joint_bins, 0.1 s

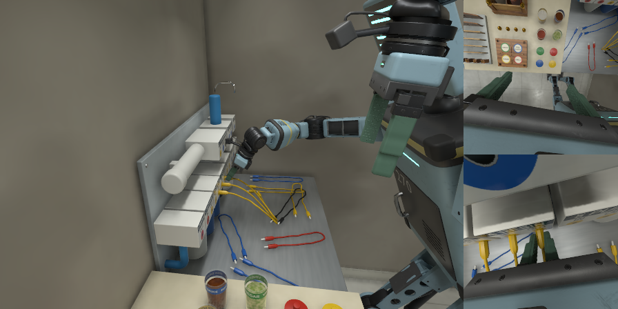R joints 96 43 -74 86 55 -69 44, 671 -283 187, 53 0 -85, 1 -100 1, 14. L joints 19 128 44 104 -45 102 -151, 355 331 561, 13 -2 -99, -17 -99 0, 110. Torso joints 434. Base. Camera 496 688 693, 15 -91 -38, -99 -15 -3

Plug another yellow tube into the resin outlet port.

128 128 128 128 128 128 128 61 128 128 128 128 128 128 128 255 128 128 128 128
